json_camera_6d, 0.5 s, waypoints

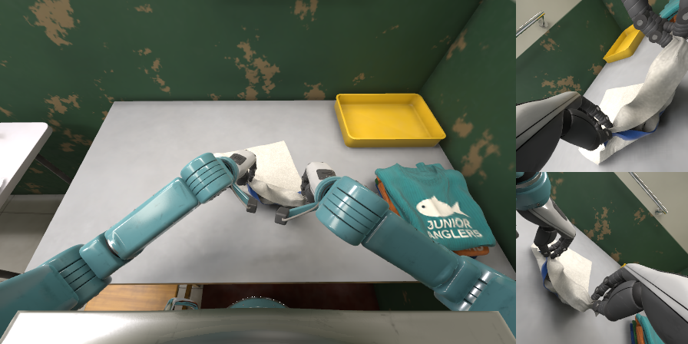R 117 53 515, 0 49 87, 11 -87 49, 0, tips 15 43 123, 26 53 125, 4 55 124. L -34 19 606, 0 46 89, -38 82 -42, 0, tips 16 -42 123, 25 -53 125, 4 -53 124. Base. Head 0 56. Camera 593, 0 -56 -83
{"right": {"position": [0.117, 0.053, 0.515], "rotation": [-0.994, -0.098, 0.055, 0.112, -0.866, 0.488], "gripper": 0.000, "thumb": [0.015, 0.043, 0.123], "index": [0.026, 0.053, 0.125], "middle": [0.004, 0.055, 0.124]}, "left": {"position": [-0.034, 0.019, 0.606], "rotation": [0.924, 0.340, -0.177, -0.383, 0.822, -0.422], "gripper": 0.000, "thumb": [0.016, -0.042, 0.123], "index": [0.025, -0.053, 0.125], "middle": [0.004, -0.053, 0.124]}, "base": [0.000, 0.000, 0.000], "head": [0.001, 0.980]}

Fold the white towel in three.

{"right": {"position": [0.117, 0.067, 0.522], "rotation": [-0.992, -0.105, 0.063, 0.123, -0.853, 0.507], "gripper": 0.000, "thumb": [0.018, 0.066, 0.112], "index": [0.020, 0.038, 0.117], "middle": [0.004, 0.048, 0.121]}, "left": {"position": [-0.035, 0.028, 0.608], "rotation": [0.921, 0.343, -0.185, -0.390, 0.814, -0.432], "gripper": 0.000, "thumb": [0.018, -0.065, 0.113], "index": [0.020, -0.037, 0.118], "middle": [0.005, -0.045, 0.121]}, "base": [0.000, 0.000, 0.000], "head": [0.001, 0.978]}
